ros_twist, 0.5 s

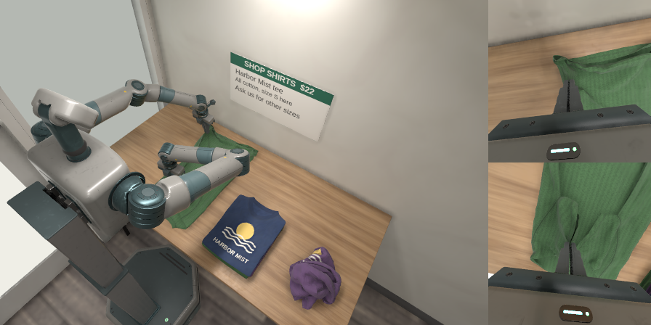R 381 37 73, -1 4 -100, 12 -99 -4, 4. L 793 160 59, 18 4 -98, 0 -100 -4, 2. Base. Camera -134 -706 1319, 53 33 -78, 57 -82 4

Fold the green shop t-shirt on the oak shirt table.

right_twist: {linear: {x: 0.000, y: 0.000, z: 0.000}, angular: {x: 0.00, y: 0.00, z: 0.00}}
right_gripper: {position: 0.005}
left_twist: {linear: {x: 0.000, y: -0.001, z: 0.002}, angular: {x: -0.01, y: 0.00, z: 0.00}}
left_gripper: {position: 0.000}
cmd_vel: {linear: {x: 0.000, y: 0.000}, angular: {z: 0.000}}
